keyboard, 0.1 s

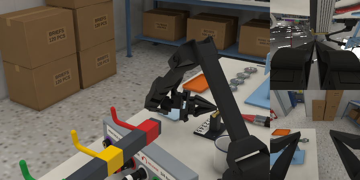R 753 315 1453, -73 31 60, 61 -8 79, 66. L 239 516 972, 98 1 -21, 21 -2 98, 2. Camera 610, -1 42 91, 100 3 0

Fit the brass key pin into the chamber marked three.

L> f1 w1 x2
